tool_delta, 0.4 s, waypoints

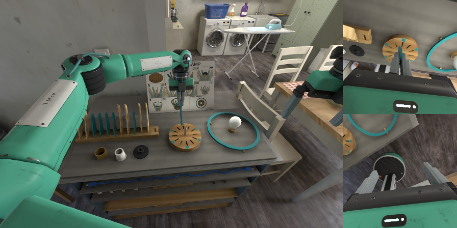R 378 267 278, 0 100 0, 97 0 -24, 110. L 45 433 553, 2 96 -27, 100 1 10, 4. Base. Head 14 42. Camera 604, 0 68 74, 100 0 0

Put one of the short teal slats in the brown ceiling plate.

R500499500 L500513501499500500496 B500500500
